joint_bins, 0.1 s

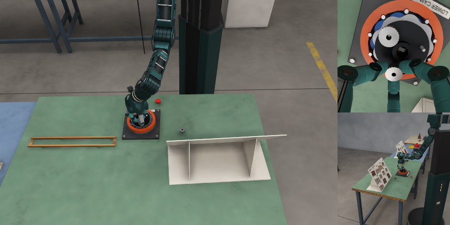R joints -37 20 68 -40 -85 -92, 458 195 877, 1 1 -100, -66 75 0, 19, tips 0 -18 152, 15 9 152, -15 9 152. Torso joints 825. Base. Camera 833 886 1859, -40 -50 -77, -75 66 -4

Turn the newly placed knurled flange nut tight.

130 140 107 135 110 163 7 128 128 128 128 128 128 128 128 128 128 128 128 128
